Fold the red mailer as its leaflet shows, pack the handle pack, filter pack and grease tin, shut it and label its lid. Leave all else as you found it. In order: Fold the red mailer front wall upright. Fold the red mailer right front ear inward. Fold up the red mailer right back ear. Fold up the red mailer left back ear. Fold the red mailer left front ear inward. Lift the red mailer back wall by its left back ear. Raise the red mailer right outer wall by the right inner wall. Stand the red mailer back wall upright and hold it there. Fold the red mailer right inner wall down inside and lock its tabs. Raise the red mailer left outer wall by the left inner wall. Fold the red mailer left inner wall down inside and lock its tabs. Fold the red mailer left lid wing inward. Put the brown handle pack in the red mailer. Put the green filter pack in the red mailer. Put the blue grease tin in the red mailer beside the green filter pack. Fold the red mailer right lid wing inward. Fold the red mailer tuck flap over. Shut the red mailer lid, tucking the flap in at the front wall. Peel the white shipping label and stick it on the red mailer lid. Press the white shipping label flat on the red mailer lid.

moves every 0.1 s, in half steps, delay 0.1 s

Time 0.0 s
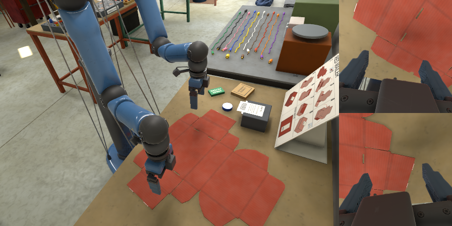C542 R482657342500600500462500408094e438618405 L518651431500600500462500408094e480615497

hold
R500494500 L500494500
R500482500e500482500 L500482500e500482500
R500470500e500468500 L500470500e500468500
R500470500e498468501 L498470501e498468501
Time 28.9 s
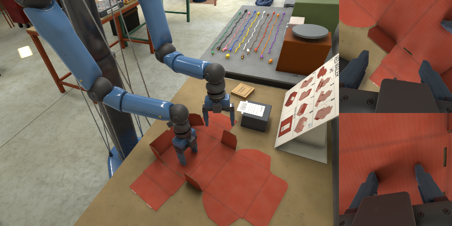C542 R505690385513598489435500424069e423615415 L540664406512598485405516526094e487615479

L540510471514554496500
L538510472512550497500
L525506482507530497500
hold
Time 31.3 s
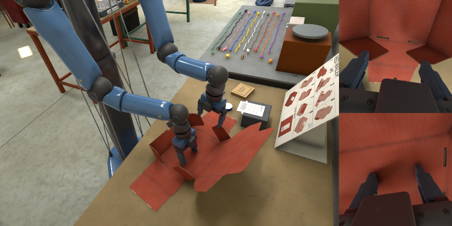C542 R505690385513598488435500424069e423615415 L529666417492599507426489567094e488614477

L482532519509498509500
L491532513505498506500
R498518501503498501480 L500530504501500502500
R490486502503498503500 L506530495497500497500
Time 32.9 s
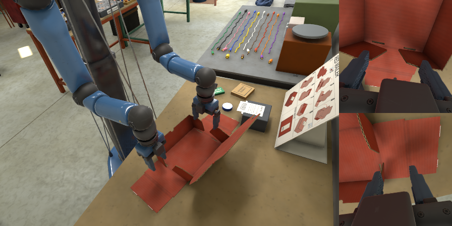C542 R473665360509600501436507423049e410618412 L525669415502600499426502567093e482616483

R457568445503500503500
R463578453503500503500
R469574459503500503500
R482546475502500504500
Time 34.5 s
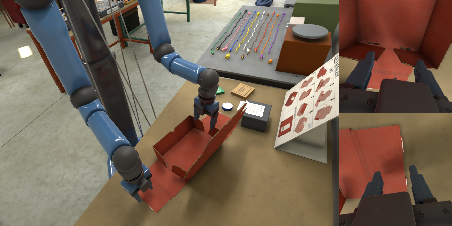C542 R460685344506600505435508424049e411616404 L524670416495600504426494567075e484616480

L502536504504500505500
hold
hold
hold
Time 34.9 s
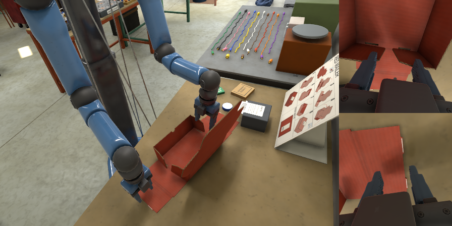C542 R461685344506600506435508424049e411616404 L524671416494600505426492567066e485615480

hold
R505504496
R506506495
R506504495
hold
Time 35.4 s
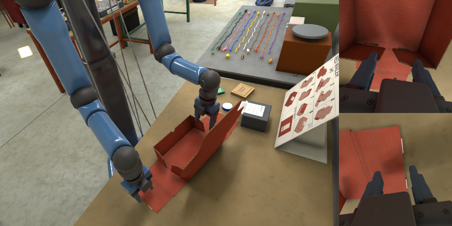C542 R461685344506600506435508424049e411616404 L524671416494600505426492567066e485615479

hold
hold
R506520499
R509536500
R507534501
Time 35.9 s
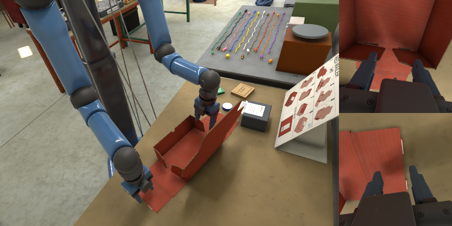C542 R461686344506600505435508424049e411616403 L524671416494600505426492567066e485615479

R508522503
R512512508
R519508513
R517502514497498493500
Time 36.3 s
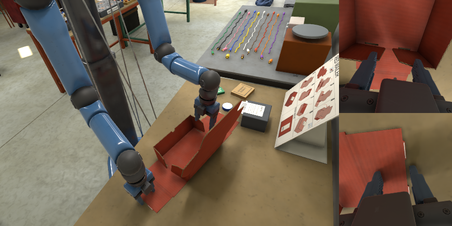C542 R462690344505600505435507424050e412616403 L524671416494600505426492567066e485615479

R513494509490498483500
R510490508487500475500
R510488507485502472500
R513480509492508477500
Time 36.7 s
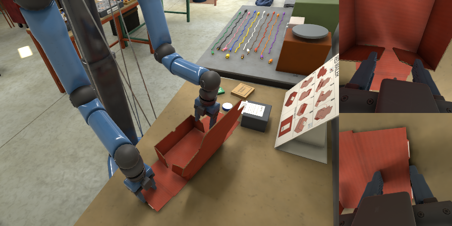C542 R464689346515599497436508424050e407618410 L524671416494600506426492567066e485615479

R518470510504514485500
R521462512509510487500
R523456518512502488460
R527458525506498495460
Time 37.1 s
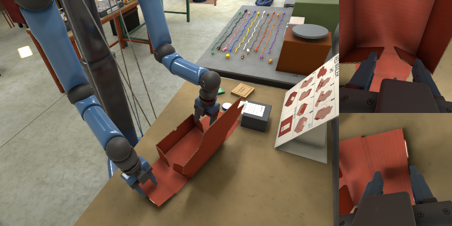C542 R466683348528596495432516428050e403619415 L524671416494600506426491567067e485615479

R530468528497498503460
R523482522489498509500
R516492515486498513460
R511502510485500516468
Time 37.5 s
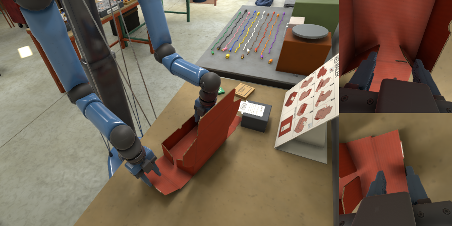C542 R471675353527596493433514427031e402619417 L524673416493600506426491567067e485615479

R507506506486500513500
R503504503491500509500
hold
hold
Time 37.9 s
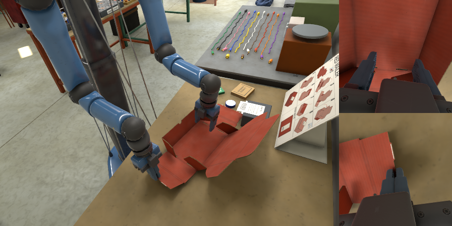C542 R473676355518597484432500427005e403619418 L524675417493600506426491567068e485616480

hold
hold
hold
R496500502
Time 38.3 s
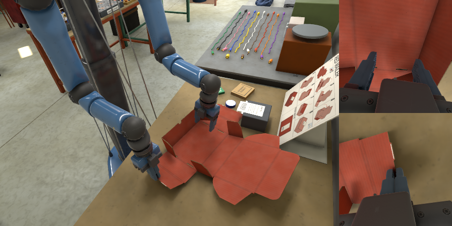C542 R472675354518597484432500427005e403619418 L524675417493600506426491567068e485615480

R495500502
hold
R498500501
hold
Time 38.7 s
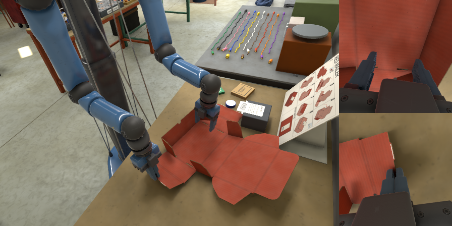C542 R472675355518597484432500427005e402619418 L524675417493600506426491567068e485615480

hold
L503524501496500495527
L503548503494498492500
L502556504491498491500
L503552501491498491500
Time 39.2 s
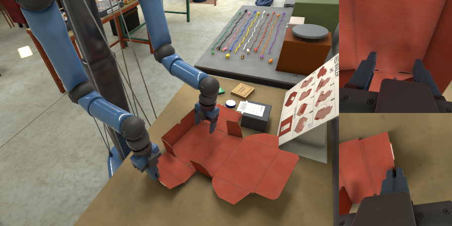C542 R472675355518597484432500427005e402619418 L525680417496600504426494567075e484616481

L501542502
L500530500
L502522499
R500500500500498500500 L501520502
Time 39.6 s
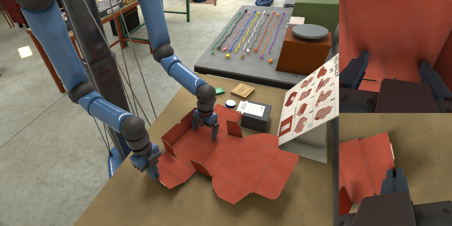C542 R472675355518597484432500427005e402619418 L525690417500600500425500566094e483616483

R504502505500496500500 L498522505
R509504511 L498528505
R518498520501496502500 L499530507
R525494526
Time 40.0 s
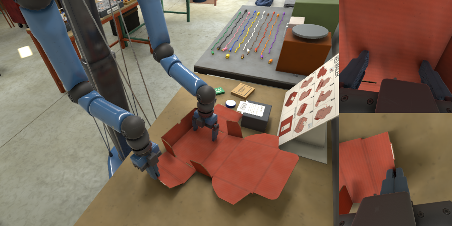C542 R472675355518597484433500426004e402619418 L525690417500600500425500566094e483616482

R530490533
R533486535
R533494535
R530500533
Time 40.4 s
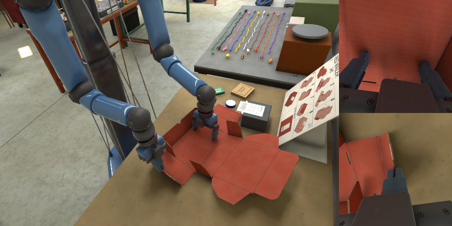C542 R477672362518597483433500426002e403619418 L525690417500600500425500567094e483616482

R521506521
R509508509
hold
hold
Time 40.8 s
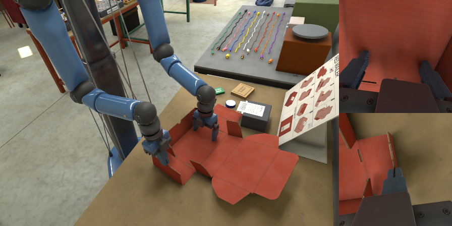C542 R481671366518597484434500425001e404619418 L525690417500600500425500567094e483616482

R503510503502500499513
R504514505
R504520505
R503524503
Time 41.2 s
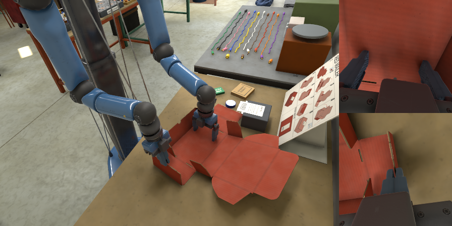C542 R481672367519597484434500425011e404619419 L525690417500600500425500567094e483616482

R504518498
R503514497501500502485
R503508497
R503504497
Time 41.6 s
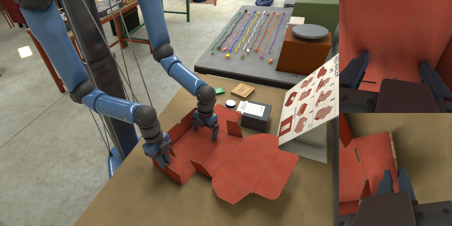C542 R481675367518597484434500425014e404619419 L525690417500600500425500567094e483616482

hold
hold
hold
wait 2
R507478501
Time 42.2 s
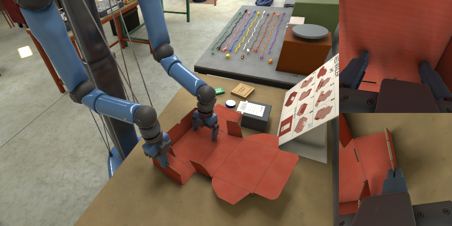C542 R481675366518597484434500425001e404619419 L525690417500600500425500567094e483616482

R511450506
R523434518
R534430531
R546438543
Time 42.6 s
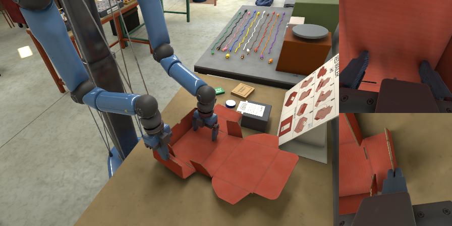C542 R483664369517597483433499425001e405619418 L525690417500600500425500567094e483616482

R551454550
R549472546
R541486537502500499528
R525494522
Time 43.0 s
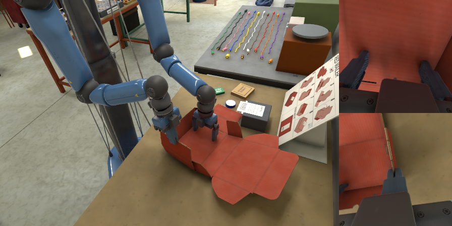C542 R492655379517597483433499425001e410618417 L525690417500600500425500567094e483616482

hold
hold
hold
hold
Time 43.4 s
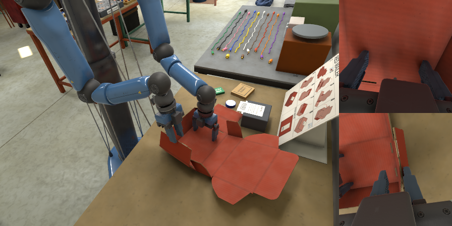C542 R494654381518597484433500425029e412618417 L525690417500600500425500567094e483616482

hold
R501500493
R496494486 L498522505
R484482474 L505488502499500498500
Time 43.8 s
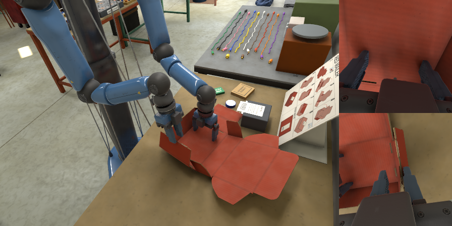C542 R493654381518597484433500425029e412618417 L525690417500600500425500567094e483616482

R480474470500500500540 L513448499
R510492502 L521412493497498497500
R548518542503500501500 L525404493
R566534558503500503500 L539412494499500498500
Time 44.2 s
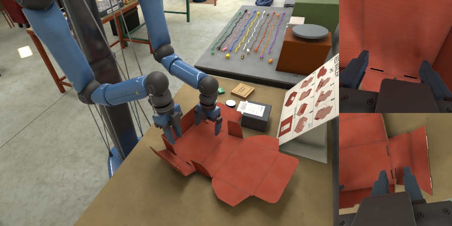C542 R494651379518597485433500425036e412618417 L528677416501600499425502566094e483617483

R567544557502500504500 L557422494499500498500
R559562544502500504500 L570436495499500498500
R547578531503500503500 L578452493
R534588522 L585482495499500498500
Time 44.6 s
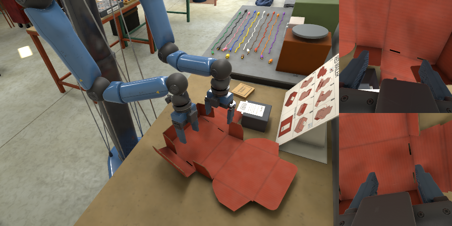C542 R508663390515598486433499425069e421616417 L542661415503600498425504566094e489614479

R524592515503500501500 L583508495
R524594513503500501500 L549512498
R521588512503500501500 L515504500
R512554508
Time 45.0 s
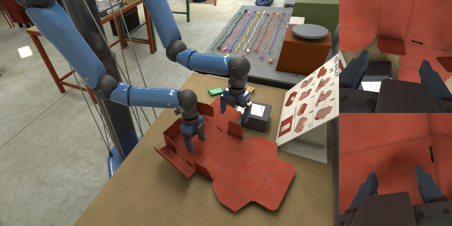C542 R514683394513598488433500426069e428614417 L555661414503600497425504566094e498610473

hold
R498502501
hold
hold
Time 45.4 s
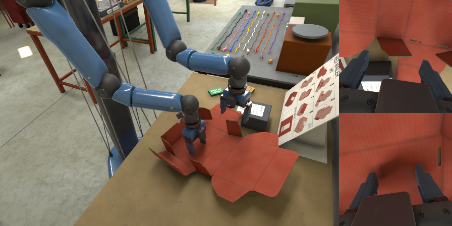C542 R515688394513598488433500426069e431613416 L555661414503600497425504566094e498610473

hold
R502500499
L497500503
hold
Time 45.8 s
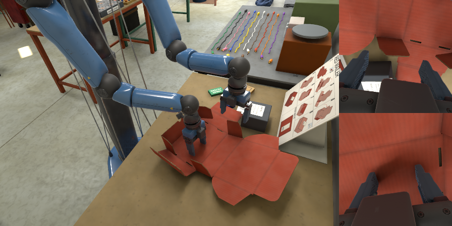C542 R515688394513598488433500426069e431613416 L555661414504600497425504566094e498610473

hold
hold
R501508502 L498522501
R501516502 L498544501
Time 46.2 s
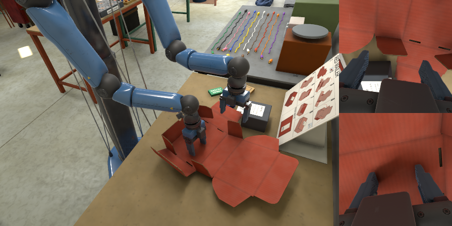C542 R515688394513598488433500426069e431613416 L555662414504600497425505566094e498610473

R501518502 L498552501
R500516500 L498546501
R498520501 L494530505
R498524501 L488512512
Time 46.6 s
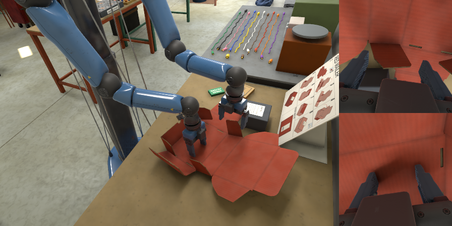C542 R515690394513598488433500426069e432612416 L554672415503600497425504566094e497610474

L480492520505500506500
L472478526510500513500
L466478531513500514500
L462484537513500514500
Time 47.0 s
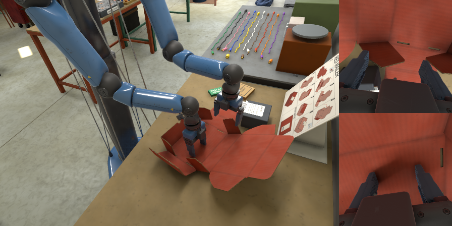C542 R515690394513598488433500426069e432612416 L548669420498600502425498566094e495612476

L460494538509500511500
L463504534506500508500
R498526501 L467510530502500504500
L478516523500500500500
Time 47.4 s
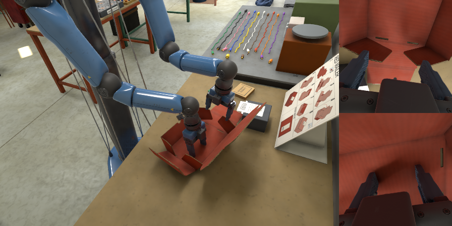C542 R515690394513598488433500426069e432612416 L539668428492599507426490566094e491614481

L487518515498500496500
L494518507497500497500
L497520503
L499522498
